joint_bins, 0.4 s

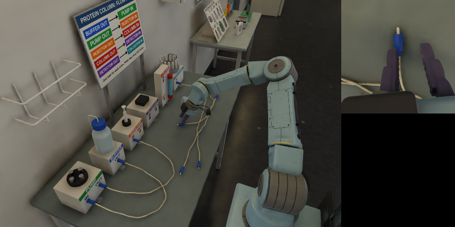R joints 83 61 61 102 -61 44 -56, 495 -343 39, 36 17 -92, 61 -79 10, 27. Torso joints 527. Base. Camera 192 491 821, 31 -70 -64, -92 -39 -2

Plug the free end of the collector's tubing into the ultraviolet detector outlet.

119 118 111 142 123 97 185 95 128 128 128 128
